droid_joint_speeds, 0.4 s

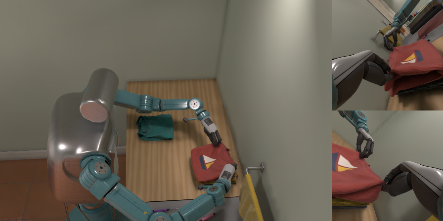R joints 67 39 -63 74 123 -22 -66, 680 -138 899, 44 44 -78, 47 62 62, 0, tips 16 42 122, 21 57 124, 5 57 123. L joints 58 16 -30 68 80 -57 -56, 653 58 884, 26 -40 -88, -33 82 -47, 0, tips 16 -42 122, 21 -57 125, 4 -56 124. Torso joints 245. Base. Camera 232 -998 2220, 11 70 -71, 99 -14 2

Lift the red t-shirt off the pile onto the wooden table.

[-0.03, 0.06, 0.07, 0.10, 0.01, -0.06, -0.07, 1.00, 0.000, 0.000, 0.000, 0.000, 0.000, 0.000, 0.000, 0.000, 0.000, -0.05, 0.06, -0.01, 0.18, -0.03, 0.03, 0.09, 1.00, 0.000, 0.000, 0.000, 0.000, 0.000, 0.000, 0.000, 0.000, 0.000, 0.000, 0.000, 0.000, 0.000]
